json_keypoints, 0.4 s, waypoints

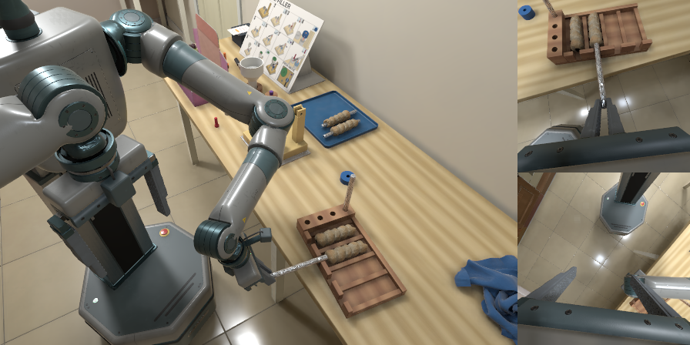R 496 -166 396, 0 0 -100, 0 100 0, 128. L 620 45 47, 24 35 -91, 82 -58 0, 13. Base. Camera 857 -304 872, -41 56 -72, 83 56 -3
{"right": {"points": [496.7, -166.0, 516.5, 496.4, -239.9, 396.4, 496.5, -91.9, 396.5]}, "left": {"points": [591.1, 3.4, 156.1, 634.0, 35.4, 47.4, 606.8, 54.6, 47.4]}, "base": [0.0, 0.0, 0.000]}

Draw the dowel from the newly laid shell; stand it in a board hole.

{"right": {"points": [496.4, -165.7, 516.6, 496.1, -239.8, 396.7, 496.2, -91.8, 396.6]}, "left": {"points": [634.1, 33.2, 249.9, 654.6, 40.0, 130.9, 628.4, 53.6, 130.8]}, "base": [-0.1, 0.0, 0.000]}
